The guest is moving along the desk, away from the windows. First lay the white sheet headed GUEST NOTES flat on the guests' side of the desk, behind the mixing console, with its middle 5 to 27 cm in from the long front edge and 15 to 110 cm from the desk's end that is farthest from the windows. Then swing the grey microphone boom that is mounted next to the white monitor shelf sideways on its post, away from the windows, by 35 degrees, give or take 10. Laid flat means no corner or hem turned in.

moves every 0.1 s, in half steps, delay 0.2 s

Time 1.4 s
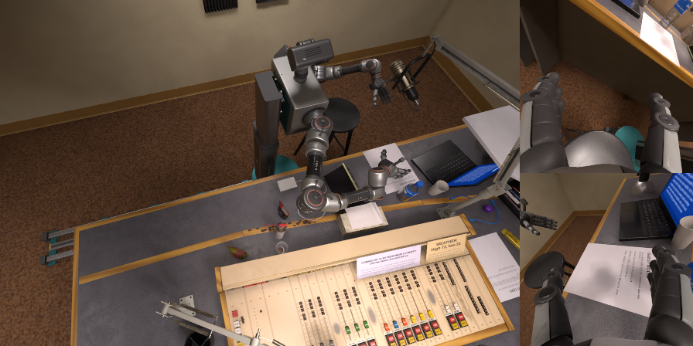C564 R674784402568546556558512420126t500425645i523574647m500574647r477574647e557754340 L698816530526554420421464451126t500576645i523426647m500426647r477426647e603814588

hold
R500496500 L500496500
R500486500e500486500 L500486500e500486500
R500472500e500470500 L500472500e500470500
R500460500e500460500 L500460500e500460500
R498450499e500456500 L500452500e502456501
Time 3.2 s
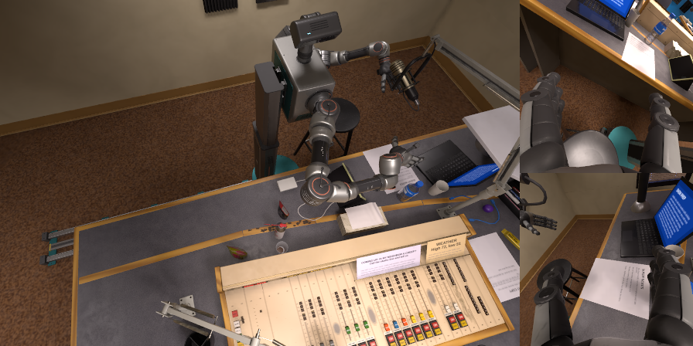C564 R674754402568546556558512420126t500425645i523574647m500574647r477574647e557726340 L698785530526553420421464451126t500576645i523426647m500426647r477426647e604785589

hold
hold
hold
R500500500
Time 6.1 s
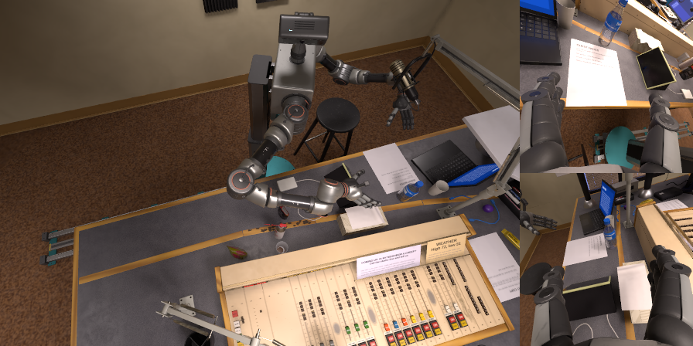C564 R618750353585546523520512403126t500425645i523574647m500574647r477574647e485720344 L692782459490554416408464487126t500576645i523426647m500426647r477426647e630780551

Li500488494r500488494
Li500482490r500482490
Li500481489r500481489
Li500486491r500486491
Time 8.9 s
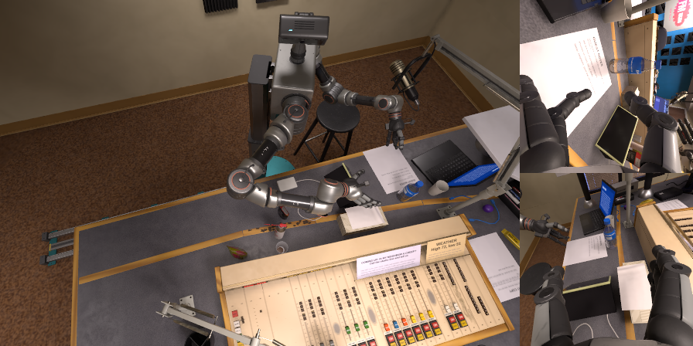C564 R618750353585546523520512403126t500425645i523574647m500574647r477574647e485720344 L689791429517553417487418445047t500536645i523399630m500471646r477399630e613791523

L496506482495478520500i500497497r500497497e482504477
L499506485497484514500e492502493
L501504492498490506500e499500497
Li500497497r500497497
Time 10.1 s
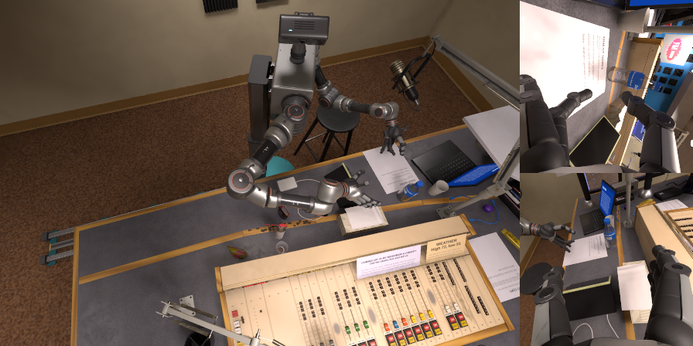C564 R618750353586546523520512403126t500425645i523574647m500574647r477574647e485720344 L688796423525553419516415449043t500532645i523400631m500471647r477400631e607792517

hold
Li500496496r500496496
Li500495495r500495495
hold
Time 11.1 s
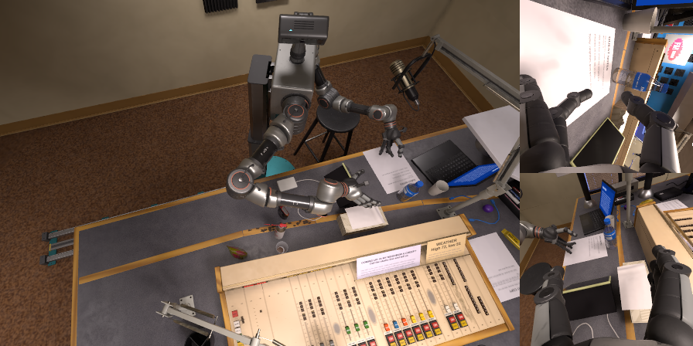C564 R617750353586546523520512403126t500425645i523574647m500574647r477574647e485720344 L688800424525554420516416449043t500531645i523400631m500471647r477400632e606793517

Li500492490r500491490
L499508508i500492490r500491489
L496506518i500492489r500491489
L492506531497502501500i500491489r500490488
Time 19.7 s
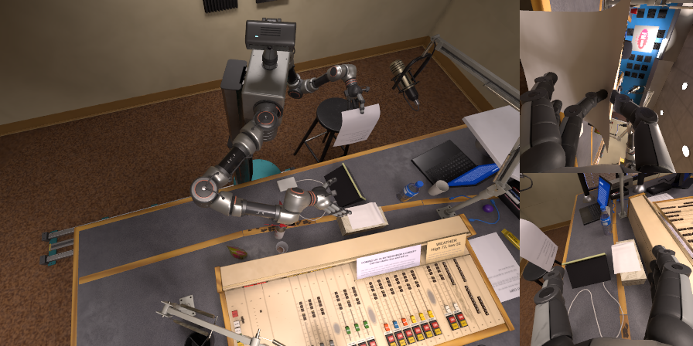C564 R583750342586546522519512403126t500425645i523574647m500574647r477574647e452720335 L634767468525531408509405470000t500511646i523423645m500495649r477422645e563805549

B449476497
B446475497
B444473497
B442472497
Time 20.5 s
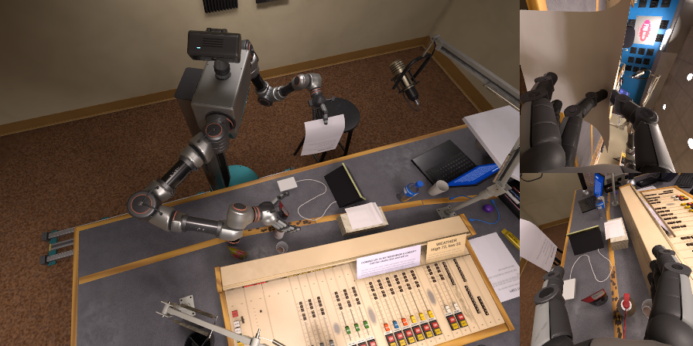C564 R530750325586546521517512402126t500425645i523574647m500574647r477574647e400720322 L583767451524531408508405470000t500511646i523423645m500495649r477422645e515805533

B435468497
B434467496
B433466496
B433466496
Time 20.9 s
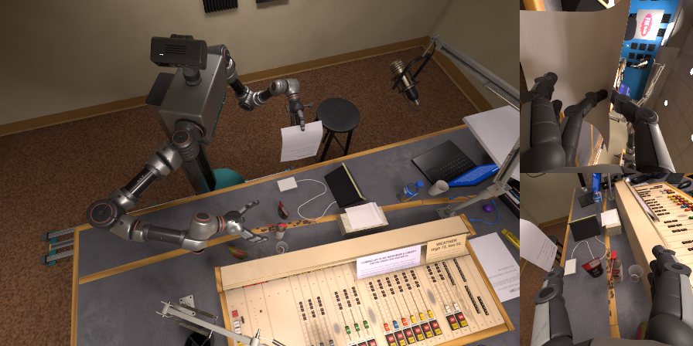C564 R498750316586546520516512402126t500425645i523574647m500574647r477574647e369720314 L553767441523531408508405470000t500511646i523423645m500495649r477422645e486805524

B433466496
B433465496
B433465496
B434466496
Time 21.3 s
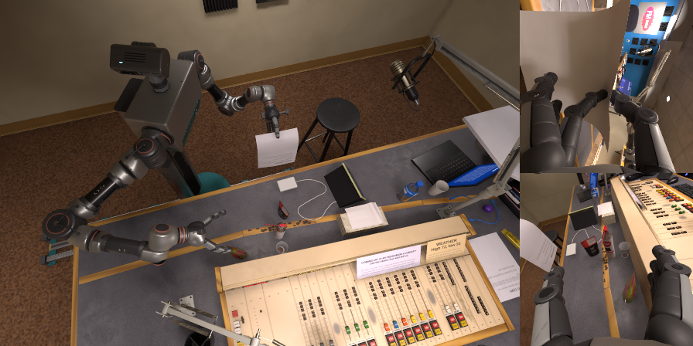C564 R464750305587546519515512402126t500425645i523574647m500574647r477574647e335720305 L521767429521531407507405470000t500511646i523423645m500495649r477422645e455805514

B435466496
B436466496
B436466497
B438466497
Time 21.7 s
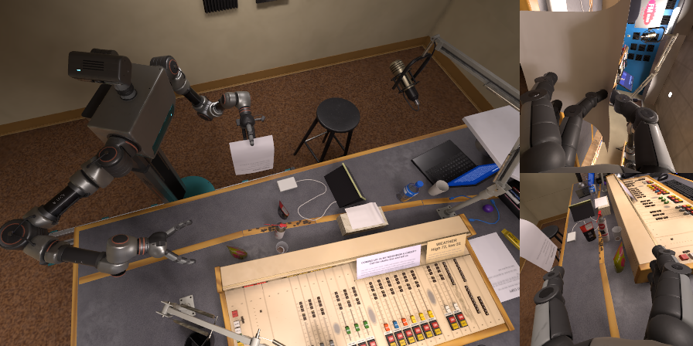C564 R431750295587546517513512402126t500425645i523574647m500574647r477574647e302720297 L489766419520531407507405470000t500511646i523423645m500495649r477422645e424805504

B439467496
B441468496
B443468497
B445470497
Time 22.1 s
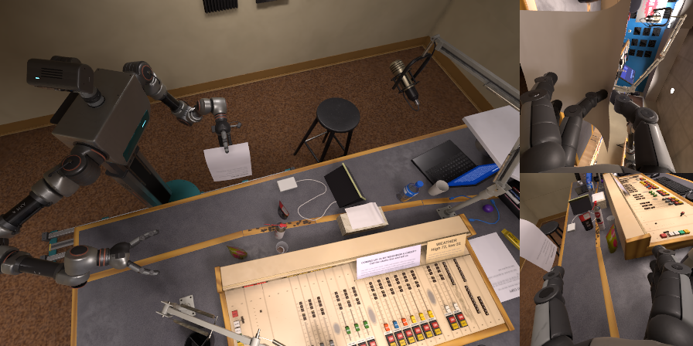C564 R400750286587546517512512401126t500425645i523574647m500574647r477574647e271720289 L460767408519531407507405470000t500511646i523423645m500495649r477422645e395805494

B447471497
B450472497
B452473497
B455474497
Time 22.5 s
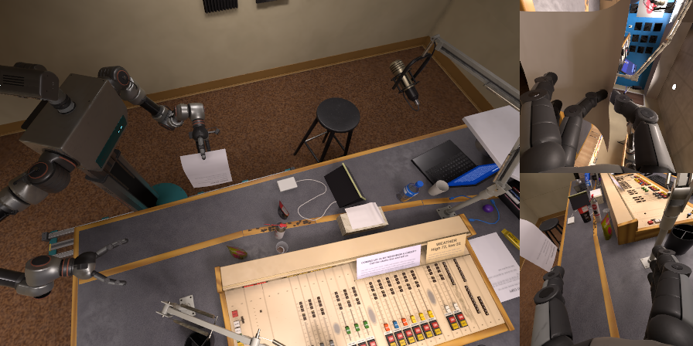C564 R373750278587546516511512401126t500425645i523574647m500574647r477574647e243720281 L433766400518531407506405470000t500511646i523423645m500495649r477422645e369805486

B457476497
B460478498
B464479498
B467481498
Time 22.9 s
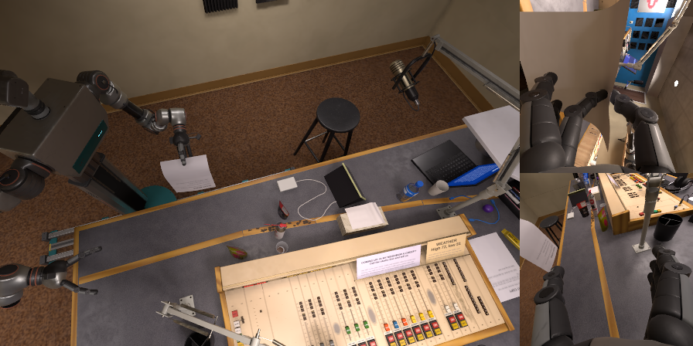C564 R350750270587546515511512401126t500425645i523574647m500574647r477574647e219720276 L412766392518531407506405470000t500511646i523423645m500495649r477422645e348805479

B470483498
B473484498
B477486499
B480488499
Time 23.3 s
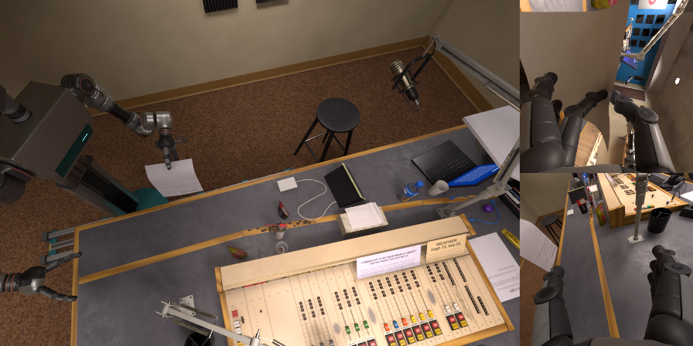C564 R333750266587546514510512401126t500425645i523574647m500574647r477574647e202720271 L396766387517531406506405470000t500511646i523423645m500495649r477422645e332805473

B483491499
B487493499
B492494499
B495497500
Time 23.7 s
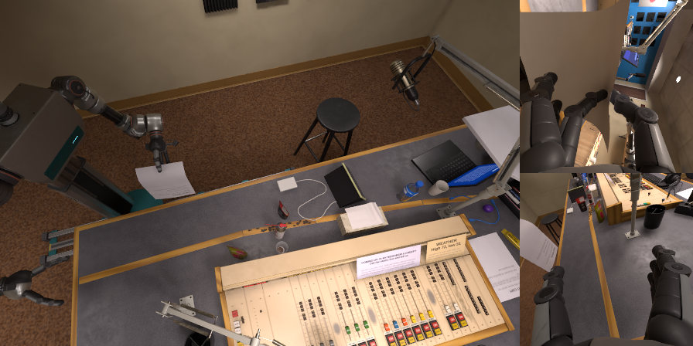C564 R323750263588546514510512401126t500425645i523574647m500574647r477574647e191720268 L386766384517531406506405470000t500511646i523423645m500495649r477422645e322805470

hold
hold
hold
hold
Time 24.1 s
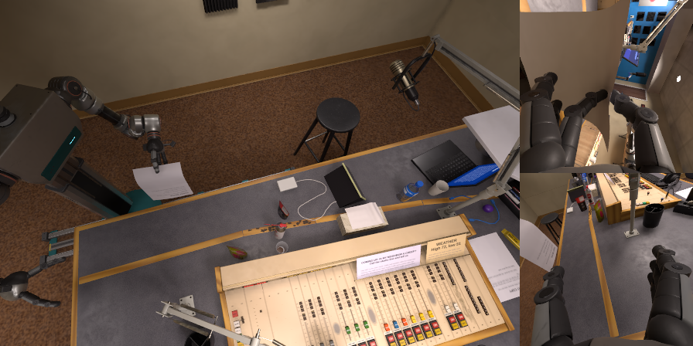C564 R322750262588546514510512401126t500425645i523574647m500574647r477574647e188720268 L384767383517531406506405470000t500511646i523423645m500495649r477422645e319805469

hold
hold
L518482496496496499500
L540462488491492497500
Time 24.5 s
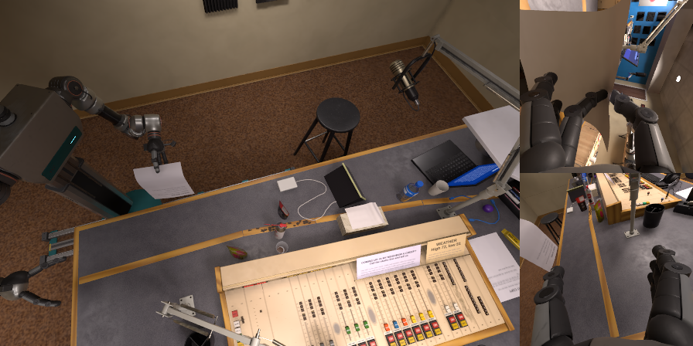C564 R322750262587546514510512401126t500425645i523574647m500574647r477574647e189720268 L385767383517531406506405470000t500511646i523423645m500495649r477422645e319805469

L556448477487488496500
L565444463487488496500
L558456440489490496500
L545474416490492499500
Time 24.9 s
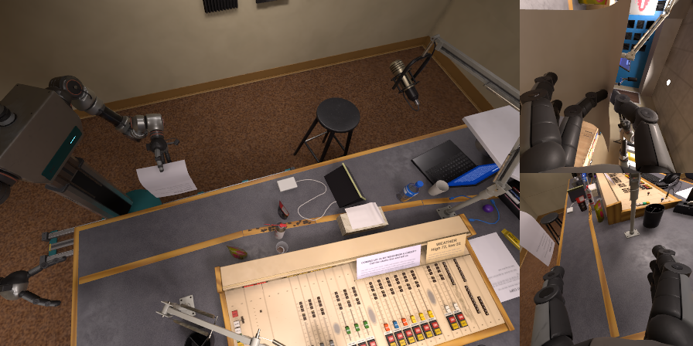C564 R322750262587546514510512401126t500425645i523574647m500574647r477574647e189720268 L394758379523524406505403477000t500511646i523423645m500495649r477422645e324803464

L535488402492496497500
L531494396494498498500
L531498396496498499500
L528500398496498499500
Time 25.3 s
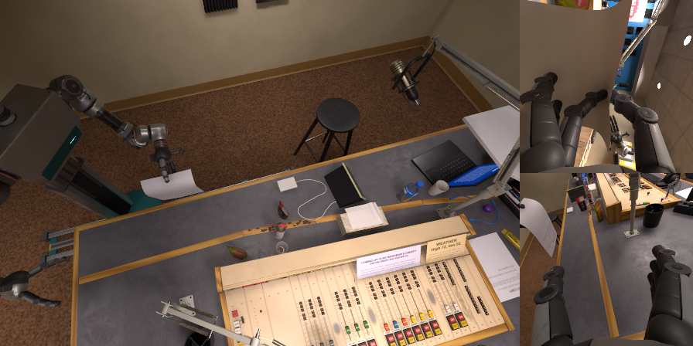C564 R322750262587546514510512401126t500425645i523574647m500574647r477574647e189720268 L404752361527517405504401483000t500511646i523423645m500495648r477422645e331799449

L528500398496498499500
L529498396496498499500
L529498396496500499500
L528500398496500499500
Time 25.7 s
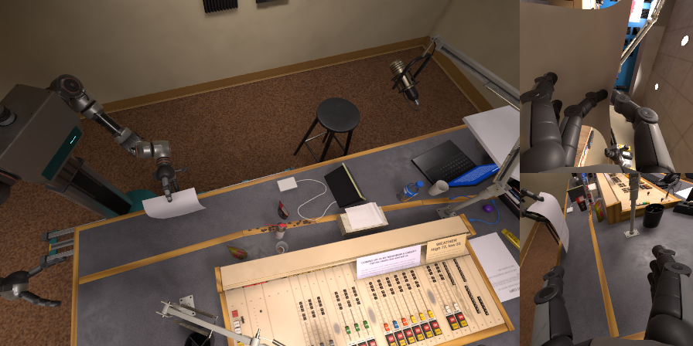C564 R322750262587546514510512401126t500425645i523574647m500574647r477574647e189720268 L411752339527514405504401487000t500511646i523423645m500495648r477422645e334792434

L528500398496498499500e530448455
L528498398496498499500e537442464
L530500398496498499500e534434455
L527504408496498499500e534434461
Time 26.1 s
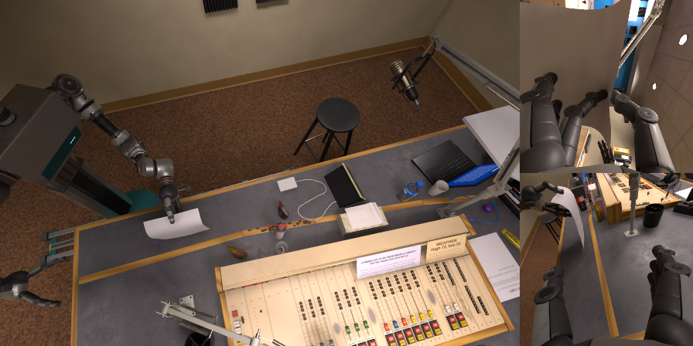C564 R322750262587546514510512401126t500425645i523574647m500574647r477574647e189720268 L417751316527511404503401489000t500511646i523423645m500495648r477422645e339782421

L513526456e517474493
L497550514
L483554557504500501500
L475548580506500502500
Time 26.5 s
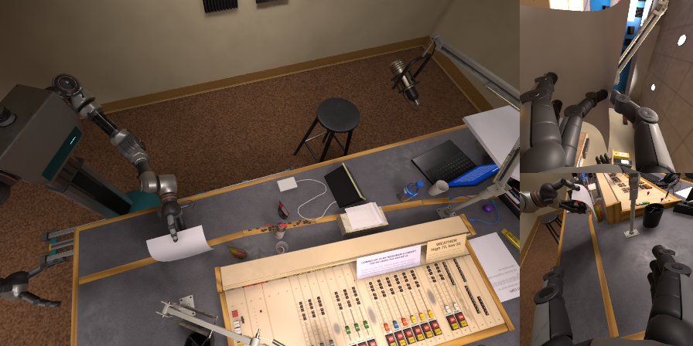C564 R322750262587546514510512401126t500425645i523574647m500574647r477574647e189720268 L421755302528509404503400491000t500511646i523423645m500495648r477422645e346770415

L474546588508500503500e468566557
L475546587508500503500
L475544587508502501500
L472546588510502501500
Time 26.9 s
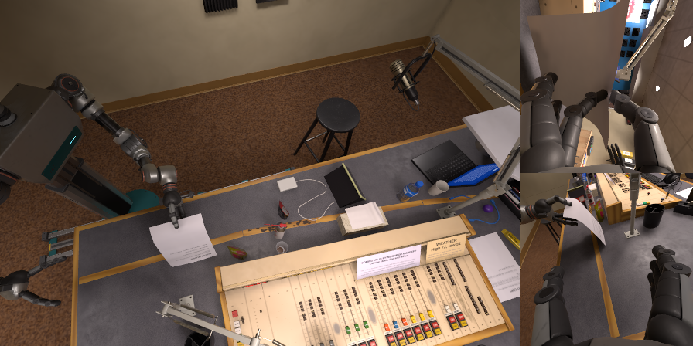C564 R322750262587546514510512401126t500425645i523574647m500574647r477574647e189720268 L416765319528514405504401487000t500511646i523423645m500495648r477422645e340784426

L474548588513502504500
L475550587517500506500
L477554579523500508500e480526548
L479556569530502510500e482518530
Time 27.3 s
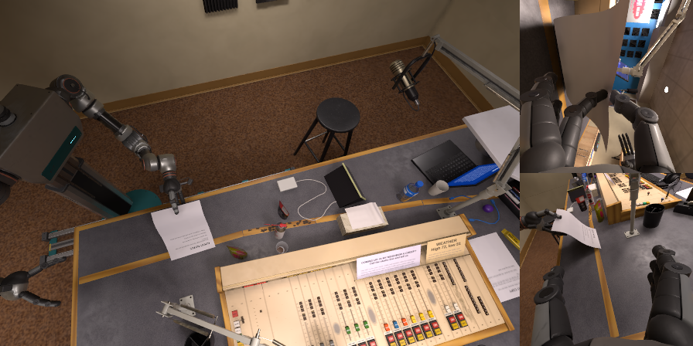C564 R322750262588546514510512401126t500425645i523574647m500574647r477574647e189720268 L411775338528522407506403479000t500511646i523423645m500495648r477422645e333795440

L483554557535502510500e491508514
L486554548537500510500e489504494
L490558543537500510500e489502484
L490566537536500512500e497500490
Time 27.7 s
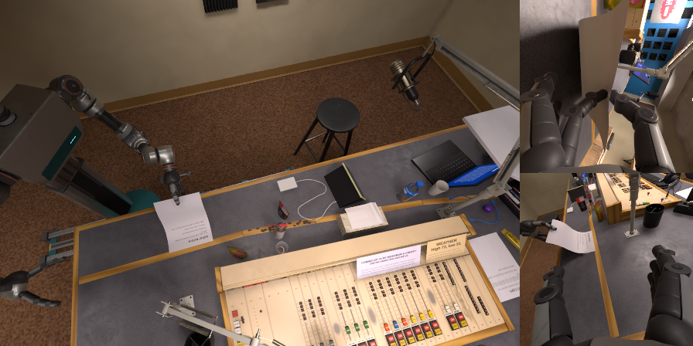C564 R322750262587546514510512401126t500425645i523574647m500574647r477574647e189720268 L406788353525544414512410457000t500511646i523423645m500495649r477422645e329799448

L492566529534500512500e496500482
L495562520531500508500e496498475
L497562508523500508500
L497560501515500505500
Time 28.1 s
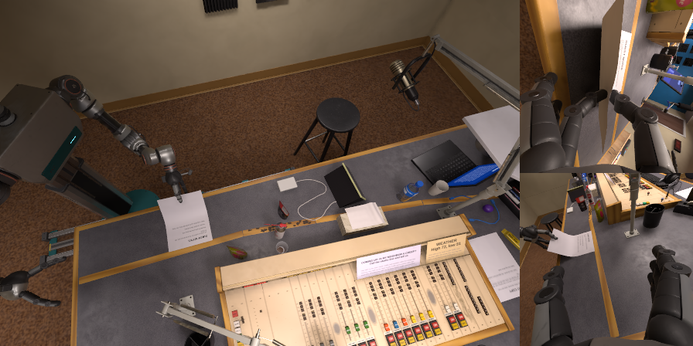C564 R322750262587546514510512401126t500425645i523574647m500574647r477574647e189720268 L404802360521566428518425437000t500511646i523423645m500495649r477422645e327800445

L500548500509500503500
L500534500506500502500
L501516498
L499504497
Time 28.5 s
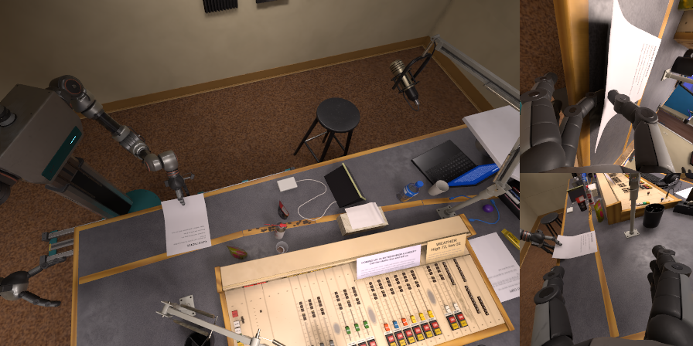C564 R322750262587546514510512401126t500425645i523574647m500574647r477574647e189720268 L404814361519574435521433429000t500511646i523423645m500494649r477422645e326800443

hold
L500500500
hold
hold
L502500501
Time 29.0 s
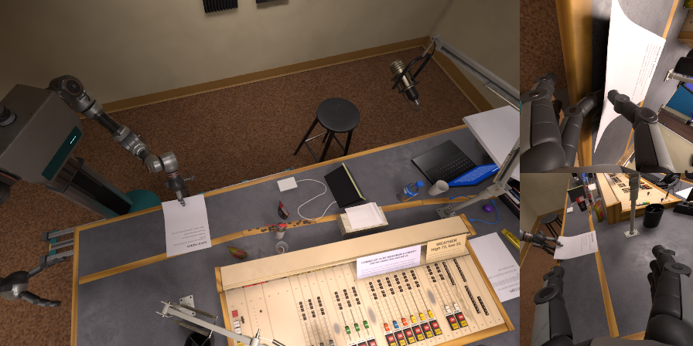C564 R322750262587546514510512401126t500425645i523574647m500574647r477574647e189720268 L404815361519574436521433429000t500511646i523423645m500494649r477422645e326800443

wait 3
L499498502t500490496i500497499m500516492r500498499
Lt500498497i500488493m500505495r500489494
L499496502t500506499i500483490m500492498r500482489
L499494504t500509499i500479486m500488498r500482489
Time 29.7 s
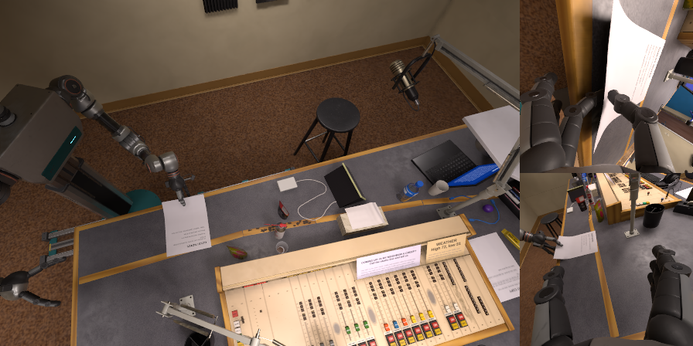C564 R322750262587546514510512401126t500425645i523574647m500574647r477574647e189720268 L404815361519574436521433429000t500511646i523422645m500494649r477422645e326800443

L495494515t500510500m500486499r500487491
L493496527t500506500i500491493m500492500r500492494
L488496542r500494495
L484494554r500496497
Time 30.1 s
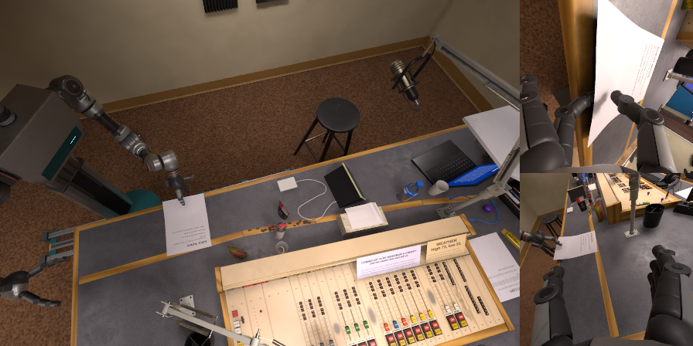C564 R322750262587546514510512401126t500425645i523574647m500574647r477574647e189720268 L404814363519574436521433429015t500517645i523401632m500485646r477403634e326800444

L483492564e481516549
L484488571496500499500e479516554
L484484577492498497500e471518556
L485482582489496496500e464518555
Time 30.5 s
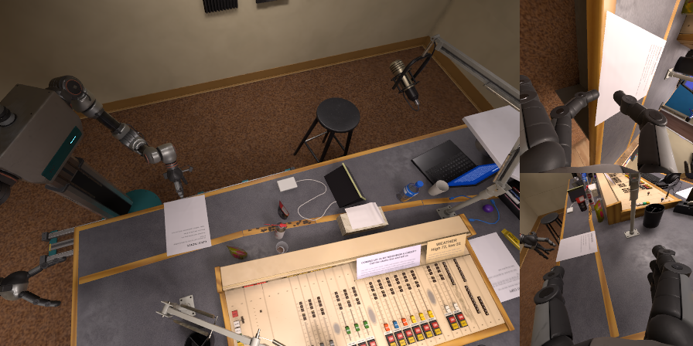C564 R322750262587546514510512401126t500425645i523574647m500574647r477574647e189720268 L400812374519574436521433429021t500520645i523397629m500482646r477397629e322803451

L488482572489496496500e468514550
L492486554491498497500
L495494528
L499498508
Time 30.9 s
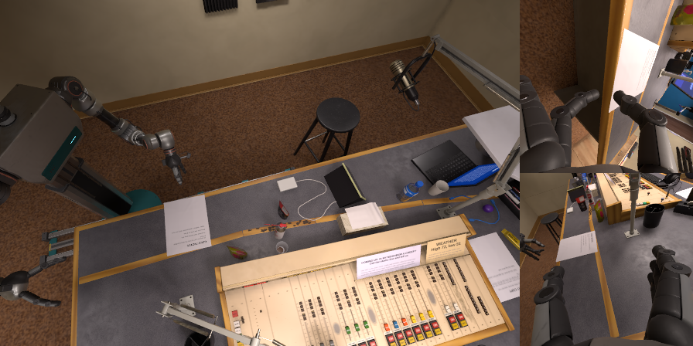C564 R322750262588546514510512401126t500425645i523574647m500574647r477574647e189720268 L398808390523569431521427435021t500520645i523397629m500482646r477397629e315807463

hold
hold
hold
hold
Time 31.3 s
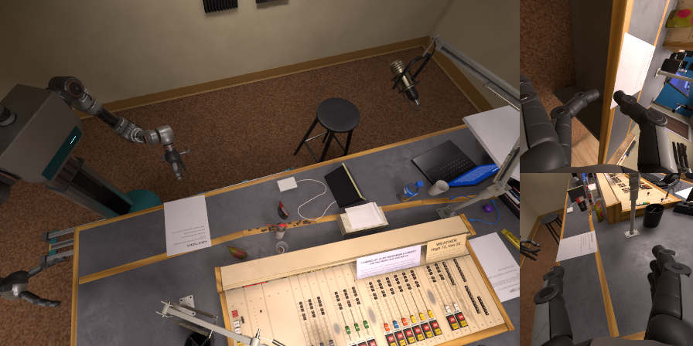C564 R322750262587546514510512401126t500425645i523574647m500574647r477574647e189720268 L397807394523567430520426436021t500520645i523397629m500482646r477397629e314807466

B501500500
B504502501
B509505502
B514508503
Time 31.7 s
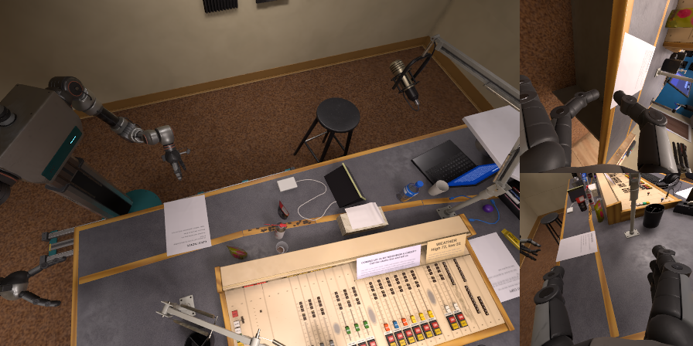C564 R322750262588546514510512401126t500425645i523574647m500574647r477574647e189720267 L397807394523567430520426436021t500520645i523397629m500482646r477397629e314807466

B518511505
B523513506
B527515507
B531518507
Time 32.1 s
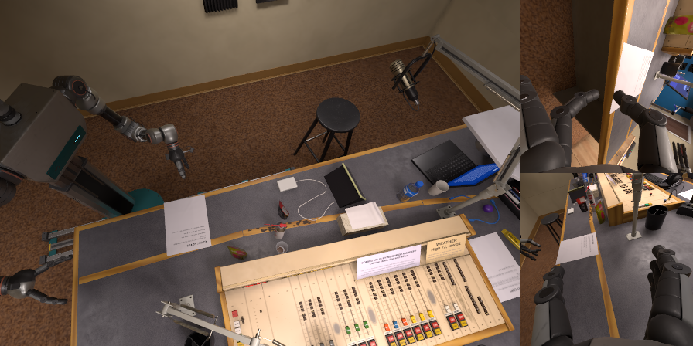C564 R329750264587546515511512401126t500425645i523574647m500574647r477574647e196720269 L403807397524567430521426436021t500520645i523397629m500482646r477397629e319807468

B535520508
B539522509
B543523511
B547525511
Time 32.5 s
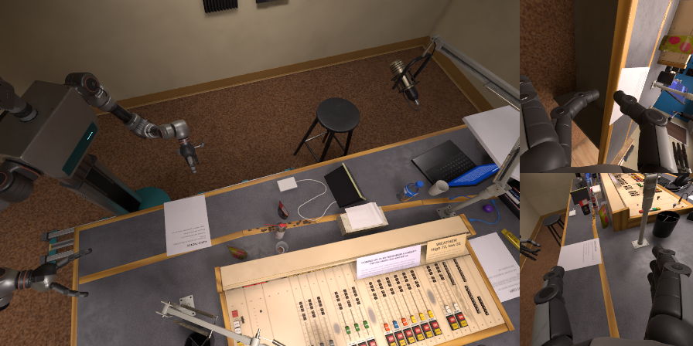C564 R347750270587546517513512402126t500425645i523574647m500574647r477574647e214720272 L418807405526567430522426437021t500520645i523397629m500482646r477397629e333807474

B550527512
B553527513
B556528513
B559529513
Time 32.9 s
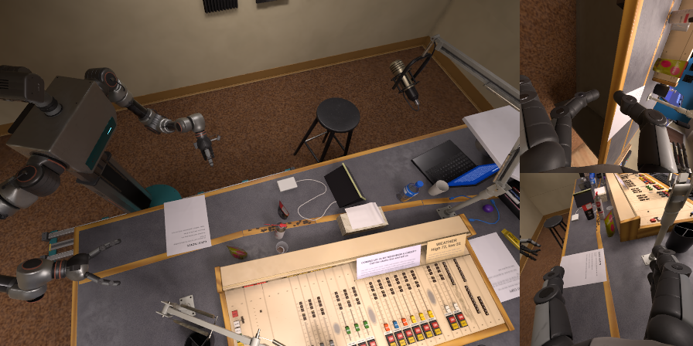C564 R374750279586546520516512402126t500425645i523574647m500574647r477574647e240720276 L440807416528567431524426438021t500520645i523397629m500482646r477397629e353807482

B562529514
B564530515
B565530515
B566529515
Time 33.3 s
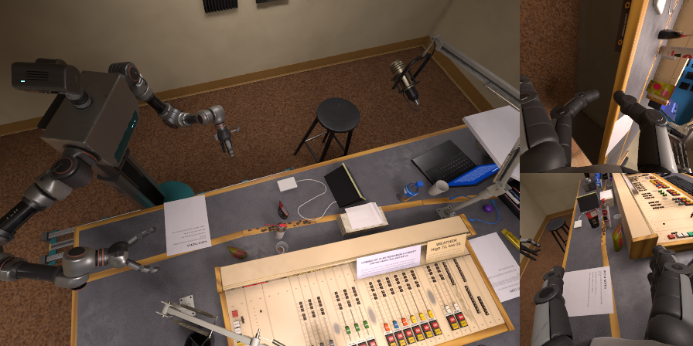C564 R407750291586546523520512403126t500425645i523574647m500574647r477574647e274720282 L467807430531567433527426439021t500520645i523397629m500482646r477397629e377807492

B568528516
B569528516
B569528516
B568526515
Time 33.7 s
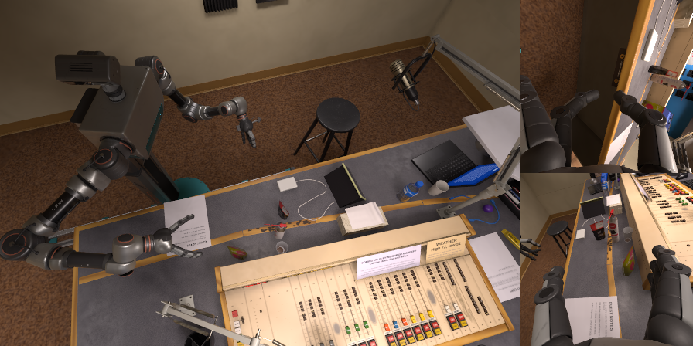C564 R443750304584546527525512404126t500425645i523574647m500574647r477574647e311720289 L497807446534567434530426440021t500520645i523397629m500482646r477397629e405807504

B568525515
B567524515
B566522515
B565521514
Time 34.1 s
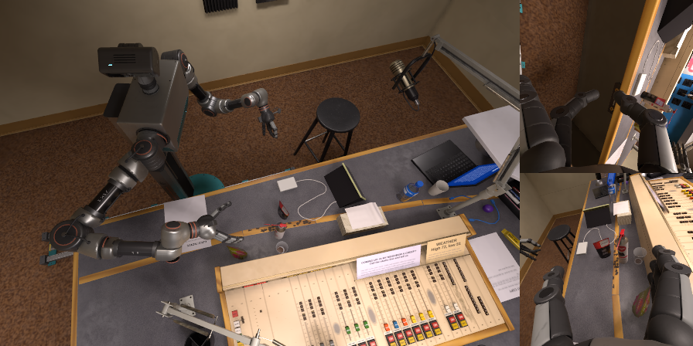C564 R481750318583546531529512405126t500425645i523574647m500574647r477574647e349720296 L528808462537567436533426442021t500520645i523397629m500482646r477397629e432807516

B563520514
B560518513
B557517513
B554516512
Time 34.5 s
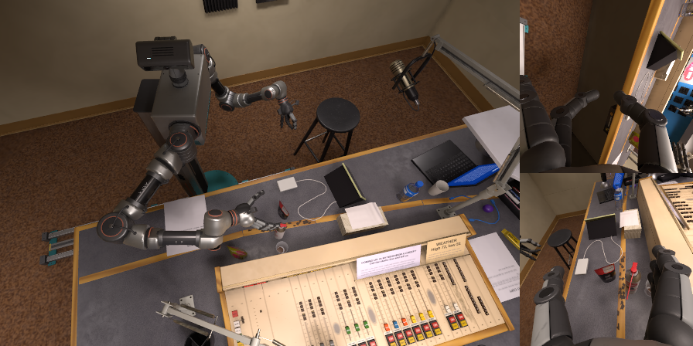C564 R515750330581546535533512406126t500425645i523574647m500574647r477574647e384720303 L556808477540567437535426443021t500520645i523397629m500482646r477397629e458807526

B551514511
B547512510
B543511509
B539510508
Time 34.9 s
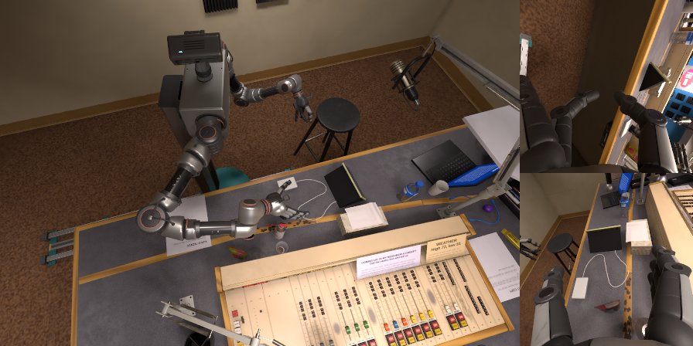C564 R543750342580546538537512408126t500425645i523574647m500574647r477574647e414720310 L579808489542567439537426444021t500520645i523397629m500482646r477397629e479807535

B535508508
B530506507
B525506505
B520505504
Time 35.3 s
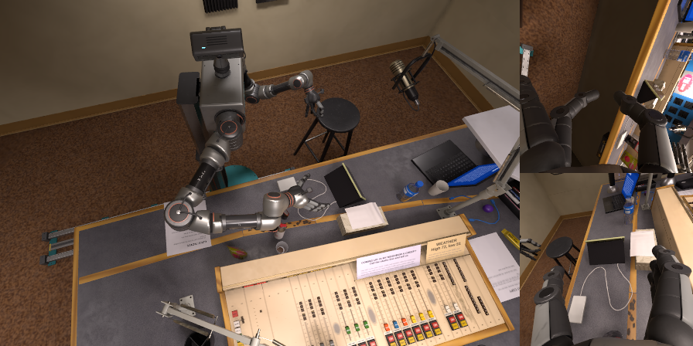C564 R564750350579546540539512409126t500425645i523574647m500574647r477574647e435720314 L595808498544567440539426445021t500520645i523397629m500482646r477397629e494807541

B515503503
B509502502
B504501501
hold
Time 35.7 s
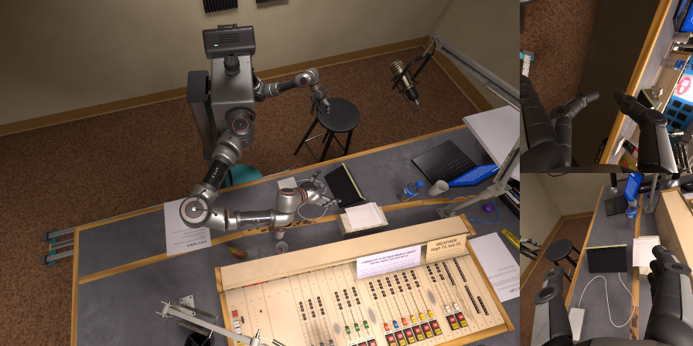C564 R574750354578547541540512409126t500425645i523574647m500574647r477574647e446720316 L604808503544567441540426446021t500520645i523397629m500482646r477397629e502807544

hold
hold
hold
hold
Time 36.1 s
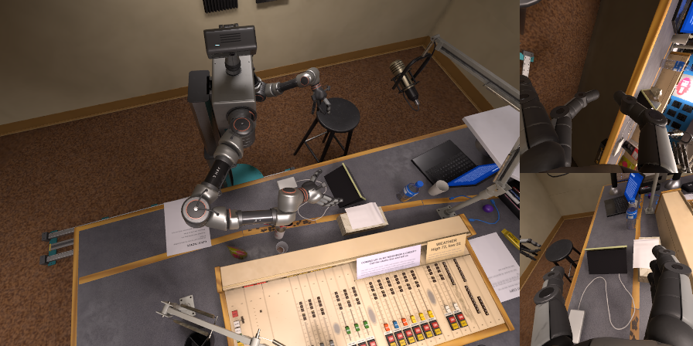C564 R575750354578546541541512409126t500425645i523574647m500574647r477574647e447720317 L604807503545567441540426446021t500520645i523397629m500482646r477397629e503807544

R518484515506502502500t500504500i500496500m500496500r500496500
R534466531510506501500t500509500i500491500m500491500r500491500
R555454542510506501500t500511500i500489500m500489500r500489500
R572448550510504501500t500510499i500489499m500489499r500489499
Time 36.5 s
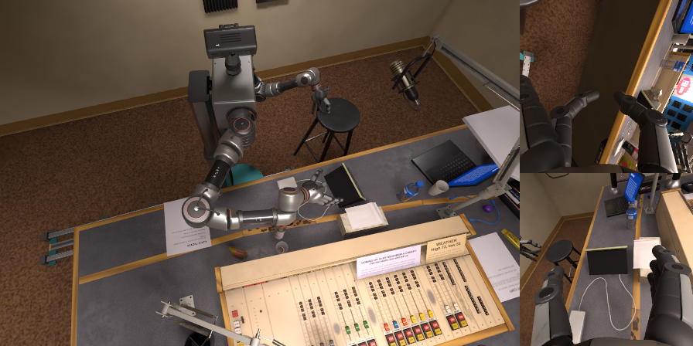C564 R576749355579546541540514409126t500426645i523573647m500573647r477573647e449719316 L604807503545567441540426446021t500520645i523397629m500482646r477397629e503807544

R576444555512504502500t500508499i500489499m500489499r500489499
R574442557515506501500t500507500i500489500m500489500r500489500
R569440557517508499500t500506500i500495500m500495500r500495500
R565438558519508500500t500507500i500495500m500495500r500495500
